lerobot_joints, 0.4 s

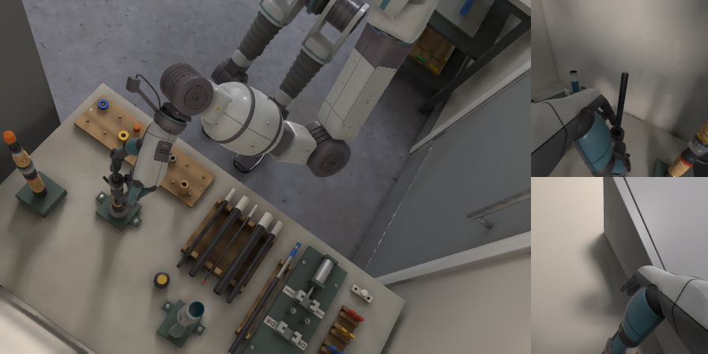R joints 90 62 -21 137 -121 78 -72, 586 -191 1483, 54 72 -43, 84 -48 25, 119, tips 21 -14 152, 30 130 154, 6 130 155. L joints 46 14 -36 119 -13 -96 96, 720 31 959, 48 -36 -80, -63 -78 -3, 20, tips 24 -30 133, 25 -87 135, 9 -54 92. Torso joints 487. Camera 930 294 1957, -41 -4 -91, -62 74 25
{"right_j1.pos": 90.0, "right_j2.pos": 61.8, "right_j3.pos": -21.1, "right_j4.pos": 137.5, "right_j5.pos": -121.2, "right_j6.pos": 78.0, "right_j7.pos": -72.5, "right_grip.pos": 100, "right_thumb_x.pos": 21.3, "right_thumb_y.pos": -13.6, "right_thumb_z.pos": 151.9, "right_index_x.pos": 29.9, "right_index_y.pos": 129.6, "right_index_z.pos": 153.6, "right_middle_x.pos": 5.8, "right_middle_y.pos": 130.2, "right_middle_z.pos": 154.5, "left_j1.pos": 46.5, "left_j2.pos": 13.9, "left_j3.pos": -36.0, "left_j4.pos": 118.6, "left_j5.pos": -13.2, "left_j6.pos": -95.7, "left_j7.pos": 96.3, "left_grip.pos": 17, "left_thumb_x.pos": 23.9, "left_thumb_y.pos": -29.9, "left_thumb_z.pos": 132.9, "left_index_x.pos": 25.1, "left_index_y.pos": -86.7, "left_index_z.pos": 135.4, "left_middle_x.pos": 8.8, "left_middle_y.pos": -54.2, "left_middle_z.pos": 92.4, "t1.pos": 486.8}

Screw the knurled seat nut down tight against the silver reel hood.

{"right_j1.pos": 90.0, "right_j2.pos": 61.8, "right_j3.pos": -21.1, "right_j4.pos": 137.5, "right_j5.pos": -121.2, "right_j6.pos": 77.9, "right_j7.pos": -72.5, "right_grip.pos": 100, "right_thumb_x.pos": 21.2, "right_thumb_y.pos": -13.5, "right_thumb_z.pos": 151.9, "right_index_x.pos": 30.0, "right_index_y.pos": 129.5, "right_index_z.pos": 153.6, "right_middle_x.pos": 5.7, "right_middle_y.pos": 130.2, "right_middle_z.pos": 154.5, "left_j1.pos": 46.5, "left_j2.pos": 13.9, "left_j3.pos": -36.1, "left_j4.pos": 118.4, "left_j5.pos": -13.2, "left_j6.pos": -95.6, "left_j7.pos": 96.2, "left_grip.pos": 17, "left_thumb_x.pos": 24.2, "left_thumb_y.pos": -29.9, "left_thumb_z.pos": 132.9, "left_index_x.pos": 25.3, "left_index_y.pos": -86.8, "left_index_z.pos": 135.3, "left_middle_x.pos": 8.9, "left_middle_y.pos": -54.2, "left_middle_z.pos": 92.5, "t1.pos": 486.7}
